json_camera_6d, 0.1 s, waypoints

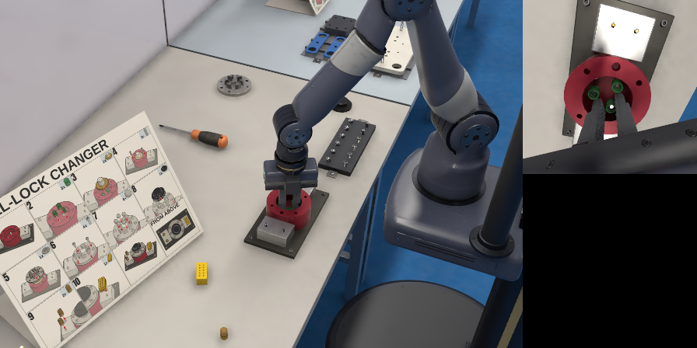R 62 72 1458, 0 75 66, 100 -6 7, 17. Base. Camera 1069, 0 -75 -66
{"arm": {"position": [0.062, 0.072, 1.458], "rotation": [-0.096, -0.659, 0.746, 0.995, -0.064, 0.072], "gripper": 0.017}, "base": [0.000, 0.000, 0.000]}

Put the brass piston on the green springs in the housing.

{"arm": {"position": [0.063, 0.050, 1.449], "rotation": [-0.096, -0.663, 0.742, 0.995, -0.066, 0.070], "gripper": 0.046}, "base": [0.000, 0.000, -0.001]}
